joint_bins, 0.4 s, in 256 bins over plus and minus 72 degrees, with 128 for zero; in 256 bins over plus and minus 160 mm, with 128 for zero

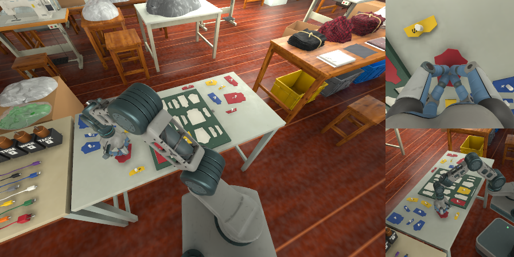R joints -44 -17 36 93 0 51 11, 390 490 47, 0 0 -100, 65 76 0, 5, tips 0 -13 156, 14 0 156, 0 11 157, -11 0 156. Torso joints 580. Base. Head -4 54. Camera 13 159 722, 59 -4 -81, -6 -100 0

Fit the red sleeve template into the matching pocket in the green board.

140 124 108 154 128 122 112 0 128 128 128 128 128 128 128 128 128 128 128 128 128 128 128 128 128 128
